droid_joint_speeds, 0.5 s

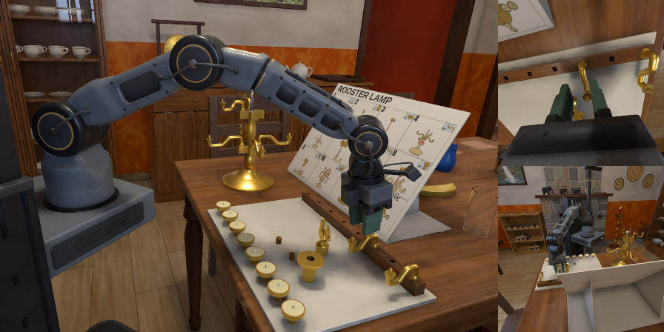R joints 70 57 60 6 55 -32, 288 -583 856, 13 -11 -99, -66 -75 0, 30. Torso joints 454. Base. Camera -406 -669 1211, 83 44 -35, 48 -88 4

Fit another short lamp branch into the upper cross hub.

[0.02, 0.04, -0.05, 0.01, 0.01, -0.02, 0.68, 0.000, 0.000, 0.000, 0.000]
